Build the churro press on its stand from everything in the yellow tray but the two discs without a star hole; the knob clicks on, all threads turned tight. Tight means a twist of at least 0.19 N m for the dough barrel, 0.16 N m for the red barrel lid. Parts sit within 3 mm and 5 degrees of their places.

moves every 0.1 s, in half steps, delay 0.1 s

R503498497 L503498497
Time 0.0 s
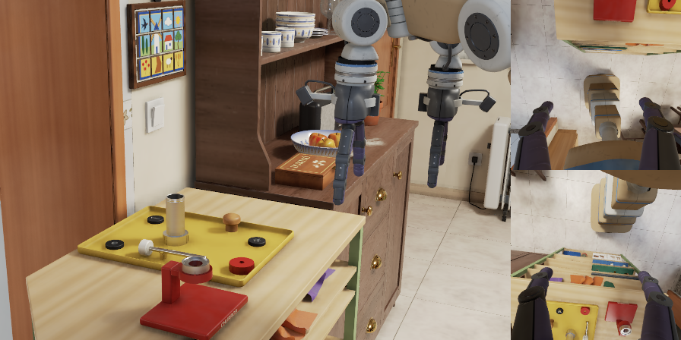C516 R584582552500600500467500405126t500426646i500574647e628506587 L538573501500600500532500595126t500575646i500426647e577511457

R501492496e490502504 L503494497e500494497
R501480496e479502510 L501482496e503476489
R503468497e473494513 L503466494e504458484
R503456497e473484510 L503454494e507450487
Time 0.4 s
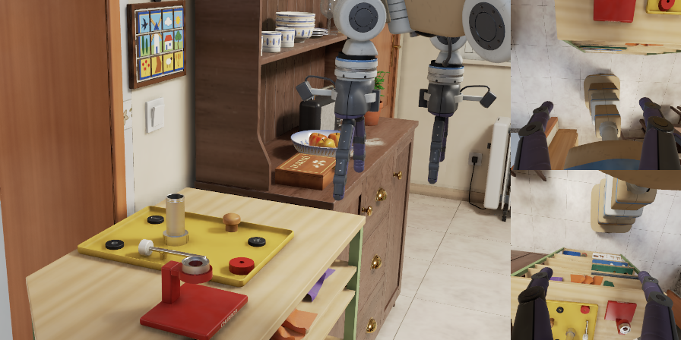C516 R584578552500600500468500405126t500426646i500574647e625506589 L538569501500600499532501595126t500575646i500426647e578506455

R503444497e479474504 L503444497e510448493
R501448496e486468500 L503450497e504452496
R501454496e492462497 L501456496e501456496
R500458497e497460497 L501458496e500458497
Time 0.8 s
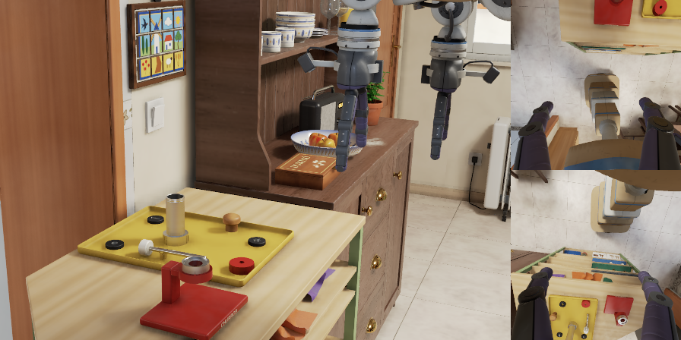C516 R584568551500600500467500405126t500426646i500574647e622499590 L538559501500600499532501595126t500575646i500426647e580494454

R500456497e497458497 L501456496e500458497
R503458497e499460499 L503458497e499458499
R503456497e499458499 L503454497e500456497
R503458497e497460500 L501456496e500456497
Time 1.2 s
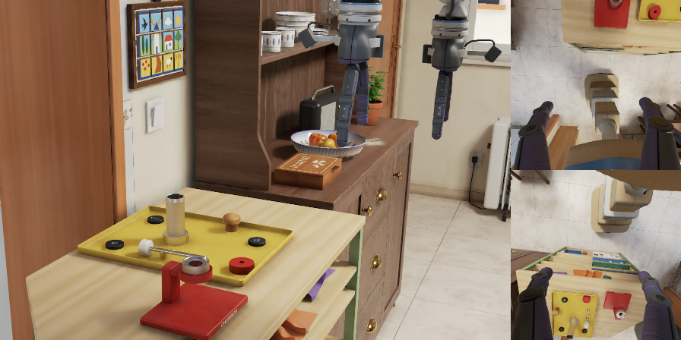C516 R584559552500600500467500405126t500426646i500574647e622489590 L538550501500600499532500595126t500575646i500426647e581484453

R503466497e493464501 L501466496e496458496
R501480496e494476503 L501482496e494472497
Re496492501 Le496490499
hold
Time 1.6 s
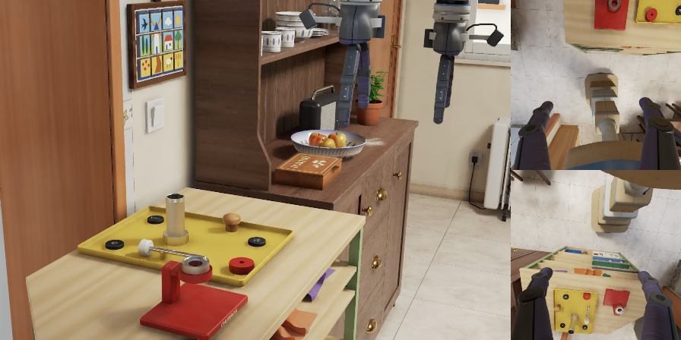C516 R584554551500600500467500405126t500426646i500574647e622484590 L538546501500600499532500595126t500575646i500426647e581478452

hold
R503496497
L503496497
B500499502
B502498509
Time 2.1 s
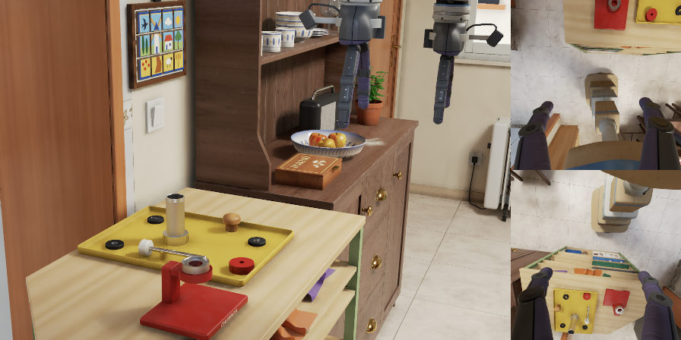C516 R584554551500600500468500405126t500426646i500574647e622484590 L538545501500600500532500595126t500575646i500426647e581478452

B504496518
B506493526
B507491534
B509489542
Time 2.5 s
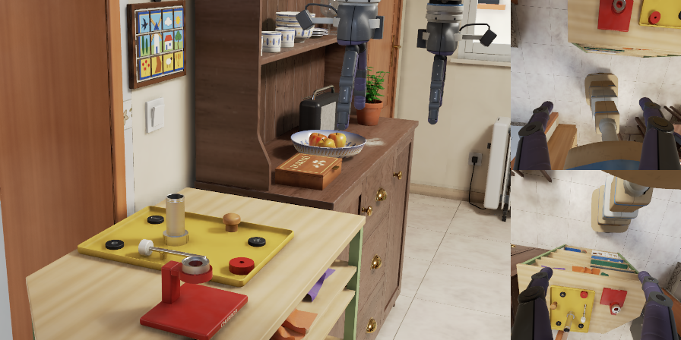C516 R579554551500600500473500404126t500426646i500574647e612484592 L536546497500600500526500597126t500575646i500426647e582478451

B511487551
B513486558
B515484564
B516483568
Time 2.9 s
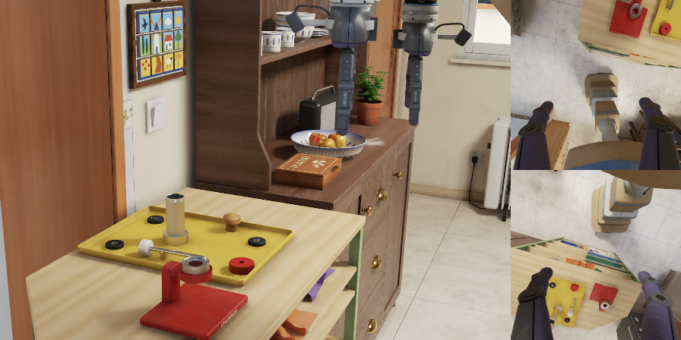C516 R566554547500600500489500401126t500426646i500574647e591484593 L533545488500600500510500599126t500575646i500426647e585478449

B516482573
B517481577
B518480578
B519480582
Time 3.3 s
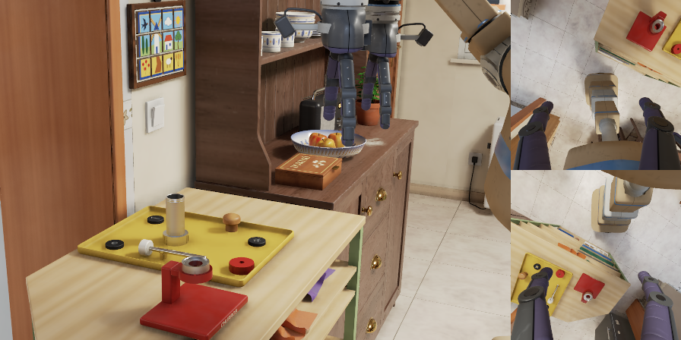C516 R549554539500600500511500401126t500426646i500574647e562484589 L530545474500600500488500599126t500575646i500426647e590478447

B519480581
B519480580
B518480579
B517481578
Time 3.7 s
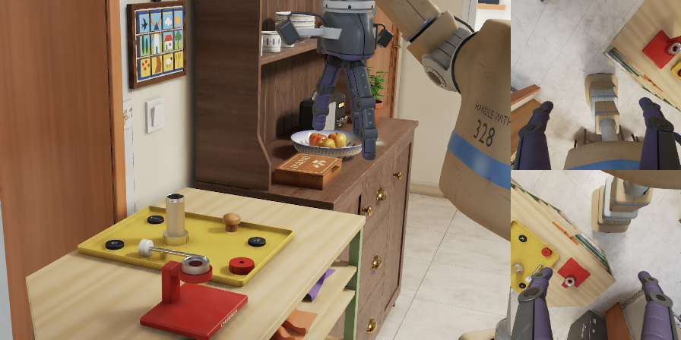C516 R533554526500600500536500407126t500426646i500574647e534484578 L530546458500600500464500593126t500575646i500426647e595478447

B517482576
B516483571
B515483567
B514485560
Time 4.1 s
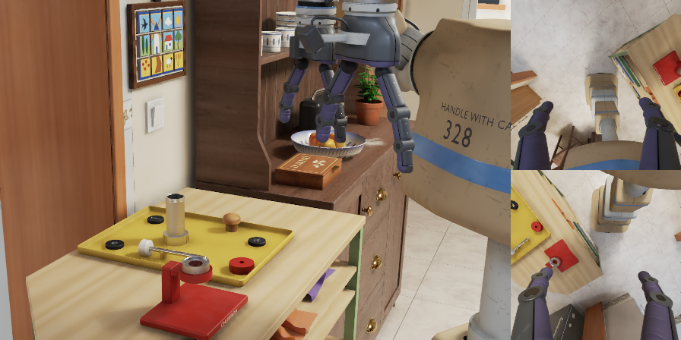C516 R522554511500600500556500417126t500426646i500574647e512484562 L534545444500600500444500583126t500575646i500426647e600478448

B513486555
B510488546
B508490540
B507492532
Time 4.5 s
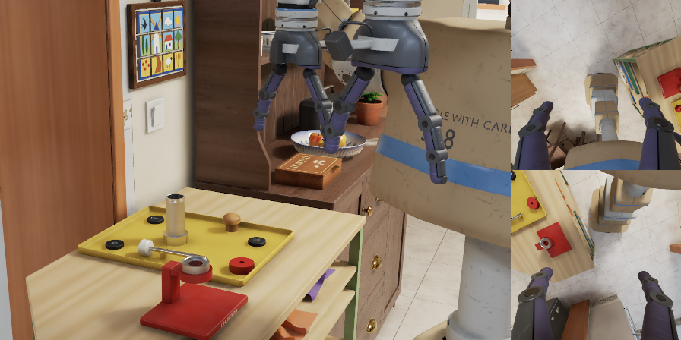C516 R516554499500600500568500427126t500426646i500574647e499484549 L538546435500600500432500573126t500575646i500426647e603477449

B505494523
B503496514
B501498506
hold
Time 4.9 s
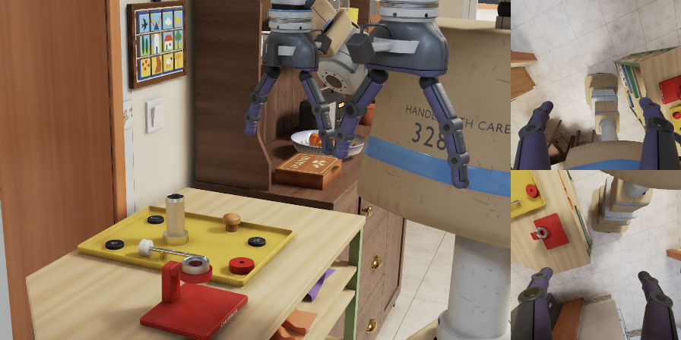C516 R514554494500600500572500431126t500426646i500574647e495484544 L541545431500600500427500569126t500575646i500426647e604478449

hold
hold
hold
hold
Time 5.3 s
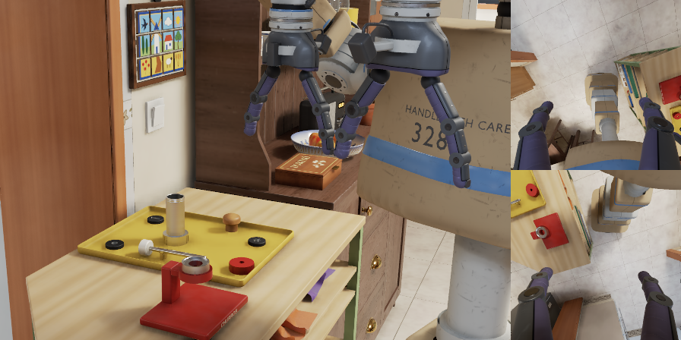C516 R514554494500600500572500431126t500426646i500574647e495484545 L541545432500600500427500569126t500575646i500426647e603478449

hold
R503500500499500496500
R500506500497502492500
R497512500496506484500
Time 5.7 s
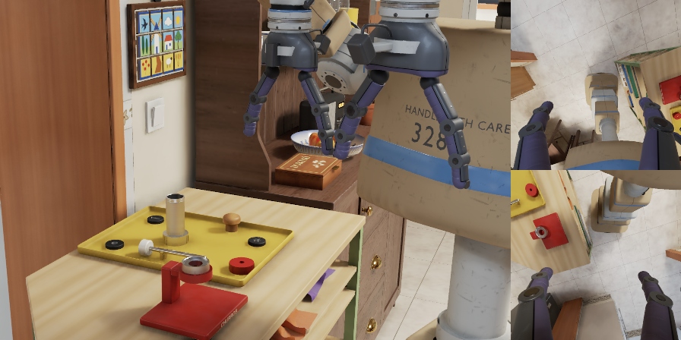C516 R514555494502600499572498431126t500426646i500574647e493486545 L541545431500600500427500569126t500575646i500426647e604478449

R493516499493508479500
R487522499491510475500e451554524
R482528501491514469500e446566531
R476536504490518465500e445578544
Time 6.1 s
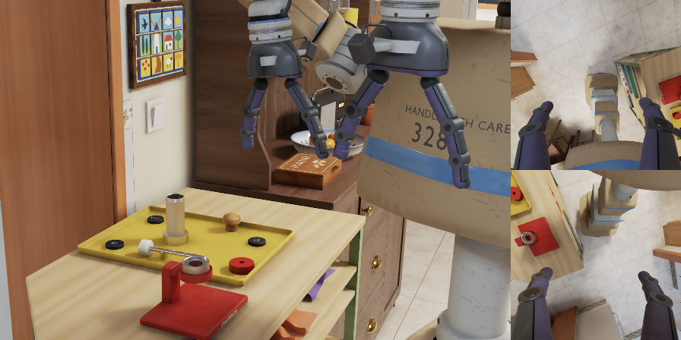C516 R512559493519598494566483427126t500426646i500574647e483496551 L541545431500600500427500569126t500575646i500426647e604478449

R470544510489522463500e449588557
R463550517489528463500e456594569
R455558528489536463500e469598585
R449566540491542466500e485596592
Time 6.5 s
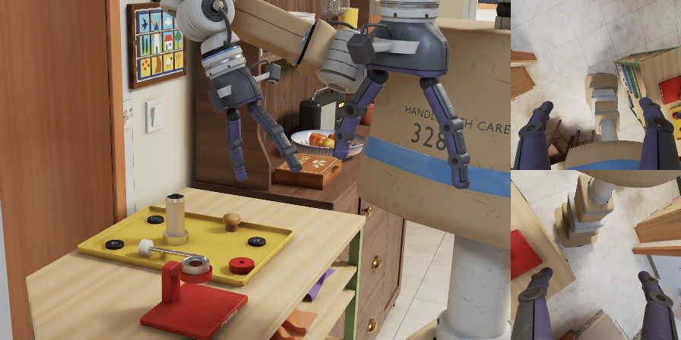C516 R504570496543588480543461419126t500426646i500574647e474516567 L541545432500600500427500569126t500575646i500426647e604478449

R444576557494548469500e502592606
R441582574497552475500e522580614
R440588595501556479500e542562620
R441586616507556484500e556540614
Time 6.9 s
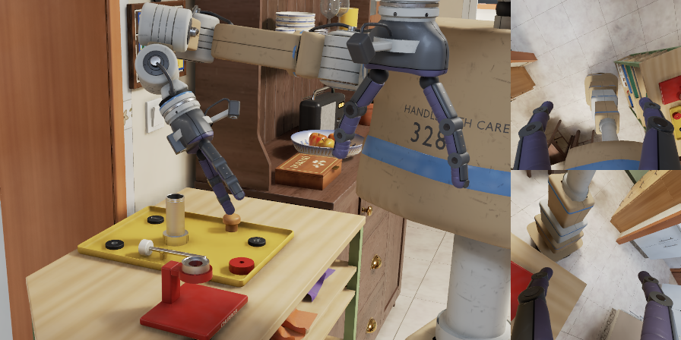C516 R491587509551576460501452412126t500426646i500574647e478534592 L541546432500600500427500569126t500575646i500426647e604477449

R445584640514558489500
R454574660520558494500
R465560674524556501500e587474592 Le492506500
R474544683530550507500e588450576
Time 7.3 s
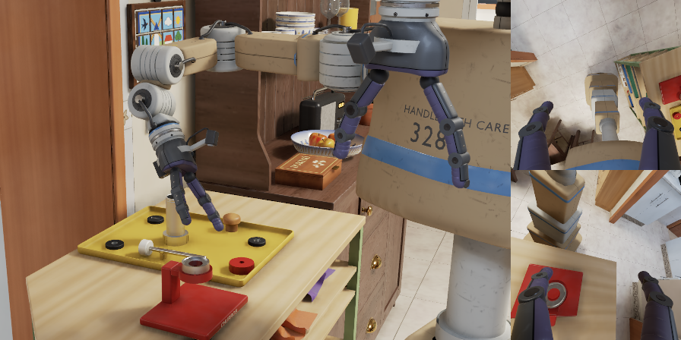C516 R479605540537577448460463416126t500426646i500574647e495534615 L541545432500600500427500569126t500575646i500426647e604478449

R484524690535546510500e587434558
R495504684537540511500e579428536
R504490681540536511500e572422521
R512478672542532511500e561426507
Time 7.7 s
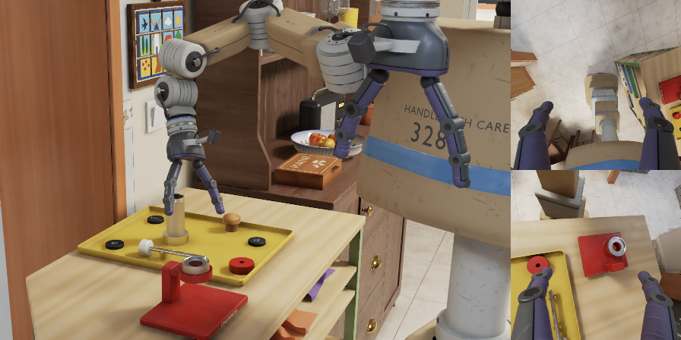C516 R474610581515591461435479427126t500426646i500574647e514518625 L541545432500600500427500569126t500575646i500426647e603478449

R519468660542526508500e551430497
R522462640538520507500e540436489
R520460616534516506500e531444486
R519462586528512506500e523458486
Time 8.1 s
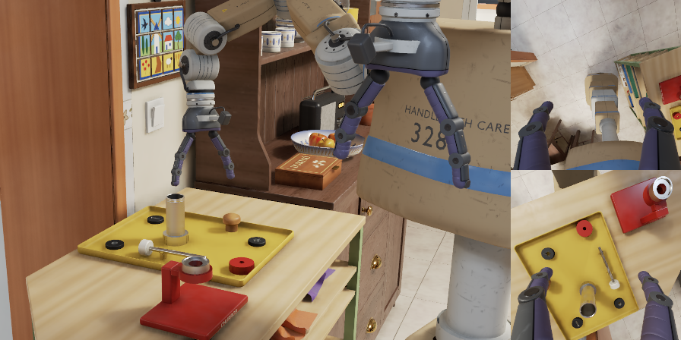C516 R477603615503599487423494436126t500426646i500574647e524504624 L541545432500600500427500569126t500575646i500426647e603478449

R514468562521510504500e516468487
R511476537511506503500
R509488517506502500500
R504496504
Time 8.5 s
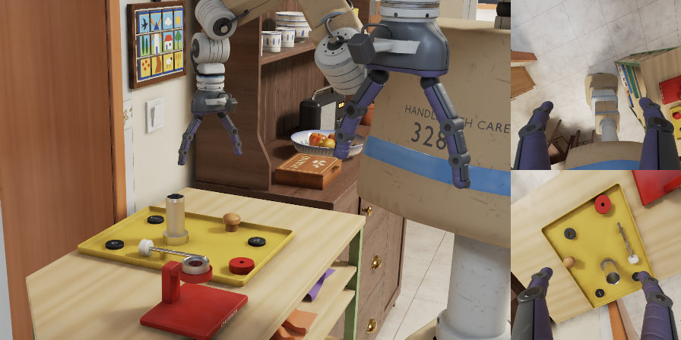C516 R478597627500600499420500440126t500426646i500574647e527499622 L541545432500600500427500569126t500575646i500426647e603478449

hold
hold
hold
hold
R504496499
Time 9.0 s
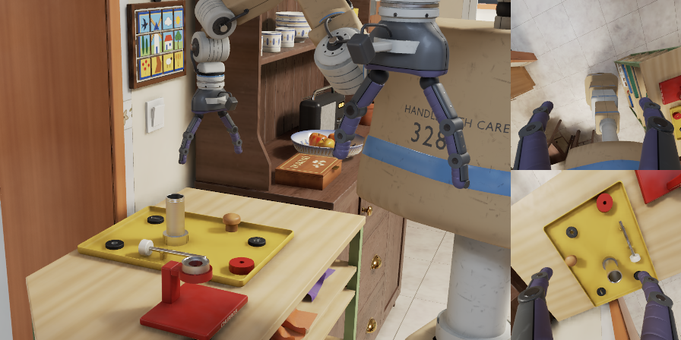C516 R478598627501600500420501440126t500426646i500574647e527499622 L541545432500600500427500569126t500575646i500426647e603478449

R507494499
hold
hold
hold
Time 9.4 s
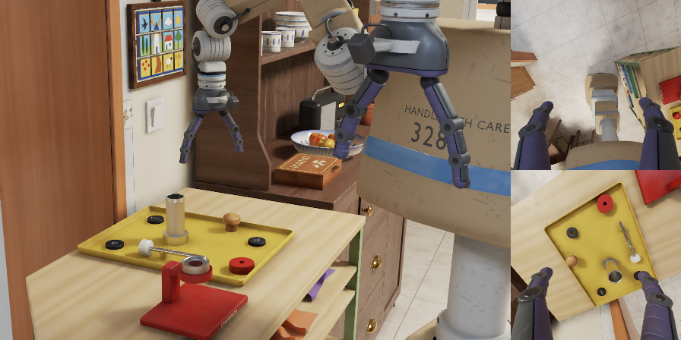C516 R479597627501600500420500440126t500426646i500574647e527499622 L541545432500600500427500569126t500575646i500426647e603478449

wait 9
R516506501t500512500i500488500
R530518501
R547532504t500511499i500489499
R562544505499498501500t500507499i500490499
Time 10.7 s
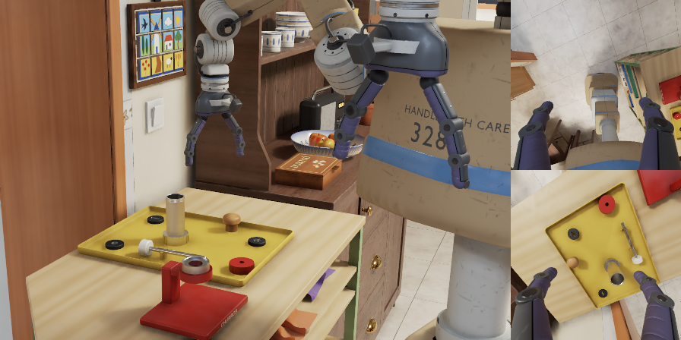C516 R483600627501600500420501440109t500437646i500563647e531500623 L541545432501600500427500569126t500575646i500426647e603478449

R574558508t500506500i500489500
R578570507501496501500t500506500i500488500
R568582505501496501500t500506500i500489500
R555590504500496500500t500507500i500495500
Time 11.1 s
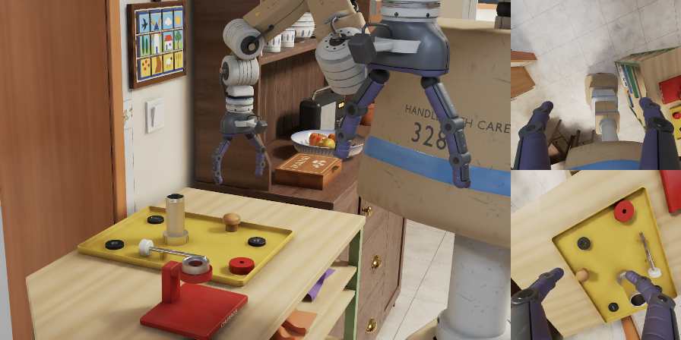C516 R498615629499600500421500438089t500444646i500550647e539507628 L541545432500600500427500569126t500575646i500426647e603478449

R534584503t500507500i500496500
R517572503i500499500
R508552500t500505501i500484499
R504532499t500501500i500499500
